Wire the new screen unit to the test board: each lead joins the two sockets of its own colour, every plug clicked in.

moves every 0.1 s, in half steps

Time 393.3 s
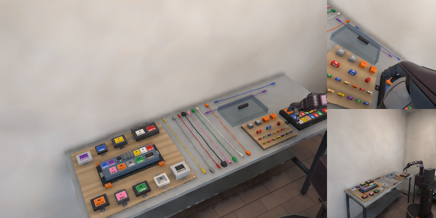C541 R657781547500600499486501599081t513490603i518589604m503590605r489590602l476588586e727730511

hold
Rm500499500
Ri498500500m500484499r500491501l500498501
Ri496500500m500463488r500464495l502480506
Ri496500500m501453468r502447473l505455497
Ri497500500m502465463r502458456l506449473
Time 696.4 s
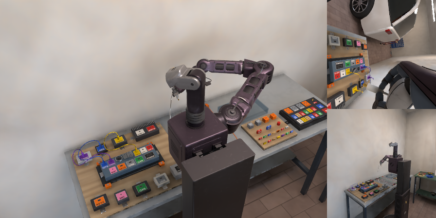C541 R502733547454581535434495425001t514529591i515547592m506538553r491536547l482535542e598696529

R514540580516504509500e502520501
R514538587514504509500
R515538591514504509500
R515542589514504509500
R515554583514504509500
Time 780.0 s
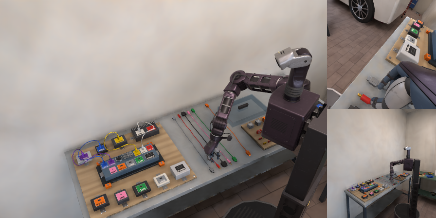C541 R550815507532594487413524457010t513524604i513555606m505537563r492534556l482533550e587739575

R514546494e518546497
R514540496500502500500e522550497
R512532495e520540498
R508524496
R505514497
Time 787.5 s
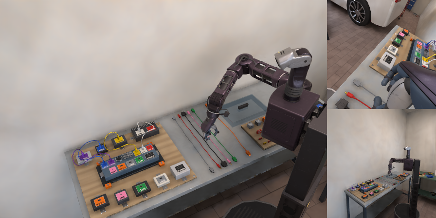C541 R546785518533593486413524457014t514521591i514557592m506537562r492534555l482533550e593719584

R527506469479492487500t500504500i500497500m500499500r500500501l501500500
R530506459471492484500t499497500i500496500r500500501
R525504462469498486500t500500499i501494499m500500499r500500499l500500499
R514502471470504488500t500501500i500499500m500500501r500500499l500500501
R502502482477510493500t501503500i500499500m499500500l500500501
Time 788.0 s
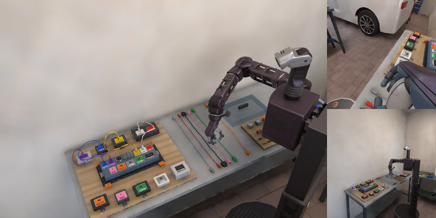C541 R552785510543584468417523449011t514521590i515553591m506536561r492534555l482533549e594725585

R494502492484512497500t501503501i500501501m500500501r500500501
Rt500501500i500498500
R498502499t500502500i500501500
Ri500501500
hold
hold
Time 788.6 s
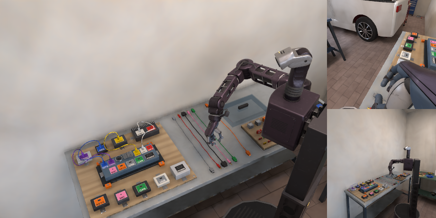C541 R551785508542581460415521452008t514524591i515554591m506536562r492534555l482533550e596728585

R497526501
R496552507
R494578511
R494590513
R494596513
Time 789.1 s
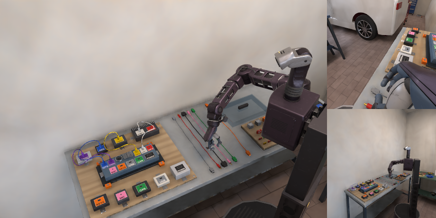C541 R550798510543581460415521452008t514525590i515555591m506536562r492534555l482533550e597737584

R494594513e504558480
R494582511e504546482
R495566509
R498538506
hold
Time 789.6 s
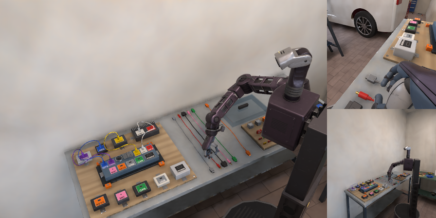C541 R549816513543581460415521452008t514525590i515555591m506536562r492534555l482533550e598749579

hold
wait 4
R498500499
hold
hold
hold
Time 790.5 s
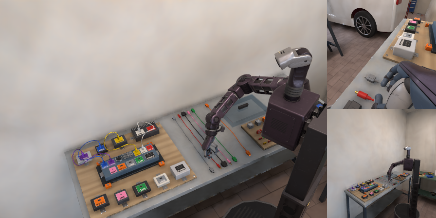C541 R549816513543581460415521452008t514525590i515555591m506536562r492534555l482533550e598748579

R507522490500502500500
R514544482
R517554478
R519548479500502500500
R516538482
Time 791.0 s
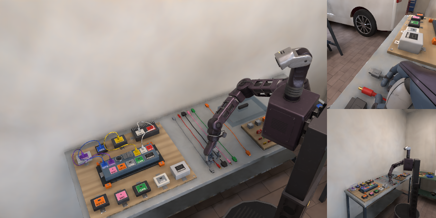C541 R552824510542581459414521453008t514525590i515555591m506536562r492534555l482533550e598754577

R513528487
R507516492
R503506497
hold
hold
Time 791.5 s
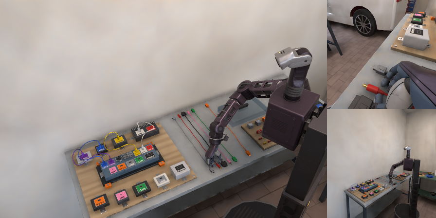C541 R553828508541581459414521453008t514525590i515554591m506536562r492534555l482533550e599756576

R503502499509498505500
R503502499516494509500
R503502499522494511500i499500501
R500502500520496509500e492490499
R500502500513498506500
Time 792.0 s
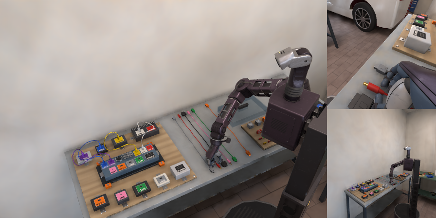C541 R553828508537588471414520453008t514525590i515554591m506536562r492534555l482533550e596752576

hold
hold
hold
Rt500504500i500495501
hold
R502504501t500504500i500495500
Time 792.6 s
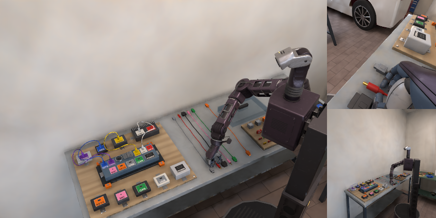C541 R553828508536589473414520453003t514527591i515550592m506536562r492534555l482533550e596753576

Ri501494500
Ri501495500
Rt500498500i500499500
Rt501503497i501497497m500500499r500500499l500500499
Rt501508495i501493495m500500497r500500497l500500498
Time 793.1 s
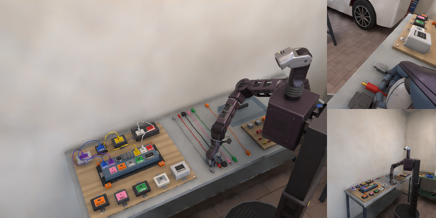C541 R553828509536589473414521453000t515528590i516545591m506536562r492534555l482533550e596753576

Rt501509496i501492495
Rt501504499i501496498m500500497l501500498
Rt501503499i501497498m500500497r500500498l501501498
R500502500t500503499r500500498
Rt500505498i501495498m500500497r500500498l500500498
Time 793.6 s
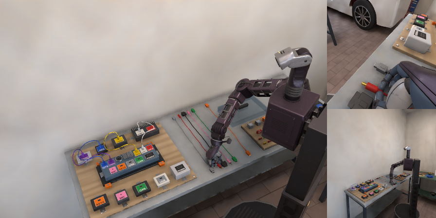C541 R553828509536589473414521453000t515529590i516545591m506537557r492534552l483534547e596753576

Rr500500498l500500498
hold
Rm500500498r500500498l500500498
hold
R501502498
Rt501505498m500501499r500501499l500501499
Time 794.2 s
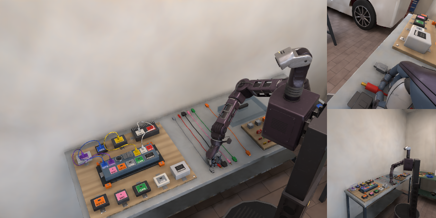C541 R553828509536589473414521453000t514529590i516545592m506537554r492534548l482534544e596753576

hold
R501496498
R501492498
R498488499r499501499
R498488499
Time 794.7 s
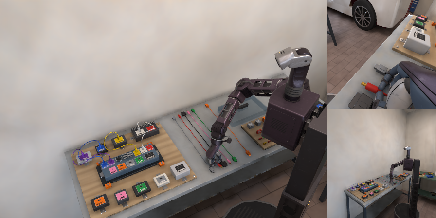C541 R553827509536589473414520453000t515529590i516545592m506538553r492535547l482535543e596752576

R500490500
R500492500
hold
hold
hold
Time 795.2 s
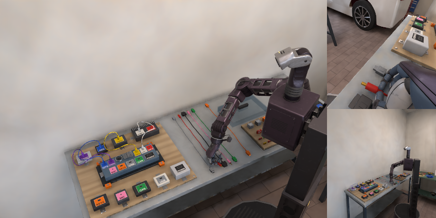C541 R553825509536589473414521453000t515529590i516545592m506538553r491535547l482535543e596751577

R501476498502498501500
R500448500
R498424506506496506500
R496414511510494514500t501506498i500494497r500501500
R493404517515490519500t502507497i501493496
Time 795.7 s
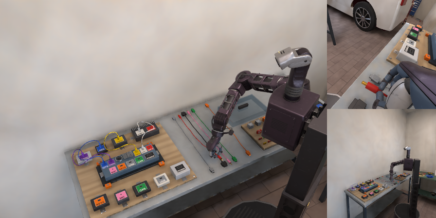C541 R553810510531593479414518452000t515530590i516544592m506538553r491536547l482535543e596744581

R492394518516488522500t502508496i502492495
R493390521517486524500t501509495i502491494e502416526
R493390521517486524500t501510495i502490493e507414525
R493392521517488524500t501511494i502489492e508414520
R493392521517488524500
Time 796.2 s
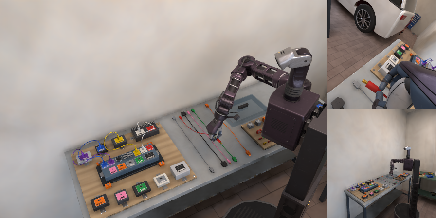C541 R550783517512599495417507445000t515530590i516544592m506538553r491536547l482535543e598724587

R493392521517486524500t501512494
R491392520517486524500i502488492
R491392520519488525500t501508497i501491495
R493394521519488525500t501507497i501492495
R493392521519488525500t500505498i501494496l500501499e535416503
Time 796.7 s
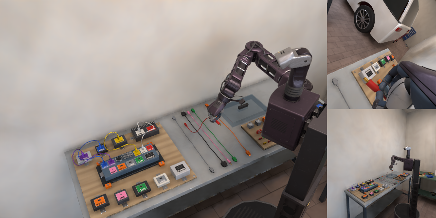C541 R548756523490599511423500436000t515530590i516544592m506538553r491536547l482535543e603705590

R493394521517486524500e540420500
R491392520517486524500
R491394520517488524500
R493394523517488524500
R493392523517488524500
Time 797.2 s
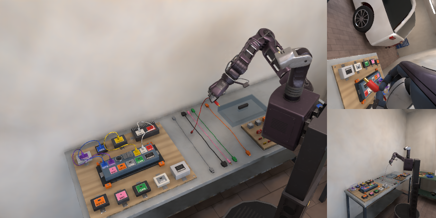C541 R545729529468592523431494428000t515530591i516544592m506538553r491536547l481536542e613688589

R494392519514490521500
R494392513512492516500
R496392505508496509500e524454483
R497394501e516454478
R498408499e509462480
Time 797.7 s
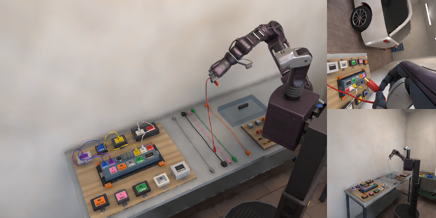C541 R544702531458586528435493424000t515530591i516544592m506538553r491536547l481536542e621677586

R499428497e503474484
R499460497
R501484498
R500498500
hold
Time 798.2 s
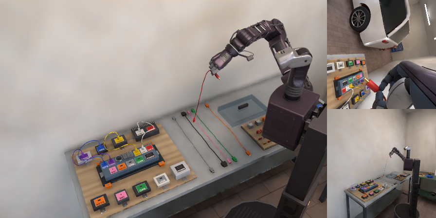C541 R544695531458586528435493424000t515530591i516544592m506538553r491536547l481536542e621674584

hold
hold
hold
R499502497
hold
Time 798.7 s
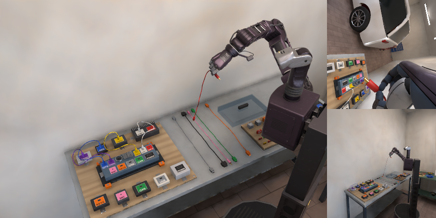C541 R544695531458586528435493424000t515530591i516544592m506538553r491536547l481536542e621674584

hold
hold
hold
hold
R498500499494498492500
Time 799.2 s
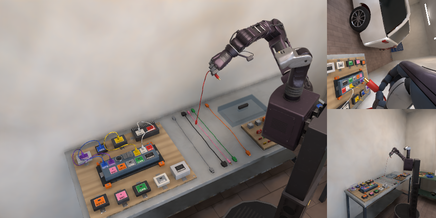C541 R544695531458586528435493424000t515530591i516544592m506538553r491536547l481536542e621674584

R498500499488498486500
R497500501483498480500
R497502501485498482500
R498500499491498489500
hold
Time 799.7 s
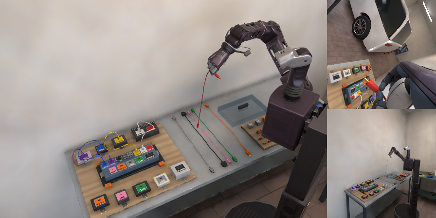C541 R544695531469594517436493424000t515530591i516544592m506538553r491536547l481536542e618676584

hold
hold
hold
hold
hold
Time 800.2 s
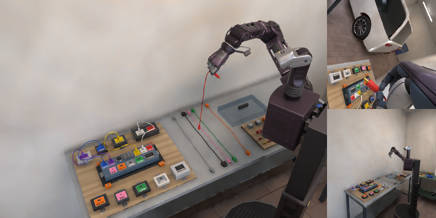C541 R544695531469594517436493424000t515530591i516544592m506538553r491536547l481536542e617676584

hold
hold
B501501500
B509508500
B520519500
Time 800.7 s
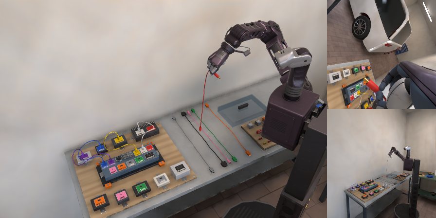C541 R543695531469593517436493424000t515530591i516544592m506538553r491536547l481536542e616676584

B531529500
B537535500
B538536500
B533531500
B524522500
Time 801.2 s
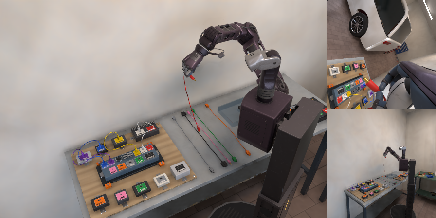C541 R514695530470594517436493424000t515530591i516544592m506538553r491536547l481536542e591676583

B512511500
hold
hold
hold
hold
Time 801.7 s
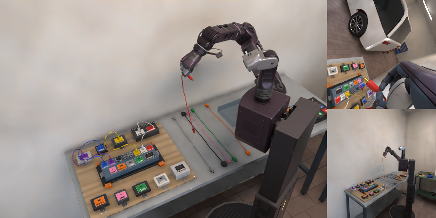C541 R514695530469594517436493424000t515530591i516544592m506538553r491536547l481536542e587676583

hold
hold
hold
hold
R481490488
